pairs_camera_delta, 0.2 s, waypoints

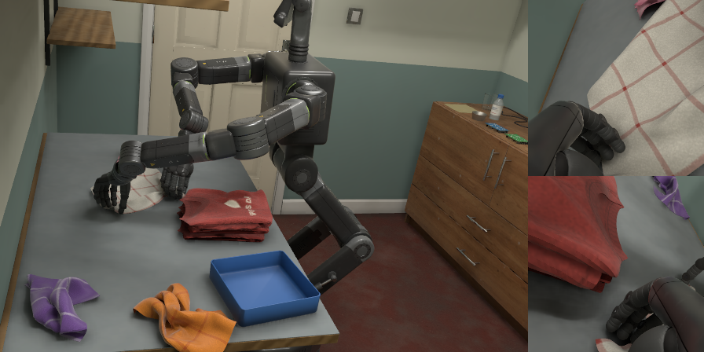R -256 54 1720, -13 91 40, -25 36 -90, 25, tips 15 27 124, 21 67 125, 4 67 125, -13 68 121, -28 70 109. L -421 86 1592, -14 90 41, 65 39 -65, 33, tips 15 -23 124, 21 -71 126, 4 -72 125, -12 -72 121, -27 -74 109. Base. Camera 784, 13 -91 -40

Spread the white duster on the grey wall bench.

R: position x=-1 y=+2 z=+1 rotation rx=-0.1 ry=+0.1 rz=+0.5 grip=+1 thumb thumb_x=+0 thumb_y=+0 thumb_z=+0 index index_x=+0 index_y=+0 index_z=+0 middle middle_x=+0 middle_y=+0 middle_z=+0 ring ring_x=+0 ring_y=-1 ring_z=+0 little little_x=+0 little_y=+0 little_z=+0 | L: position x=+0 y=+3 z=+2 rotation rx=+0.2 ry=+0.1 rz=+0.1 grip=+1 thumb thumb_x=+0 thumb_y=+0 thumb_z=+1 index index_x=+0 index_y=+0 index_z=+0 middle middle_x=+0 middle_y=+0 middle_z=+0 ring ring_x=+0 ring_y=+0 ring_z=+0 little little_x=+0 little_y=+0 little_z=+0 | base forward=+0 left=+0 turn_left=+0.0
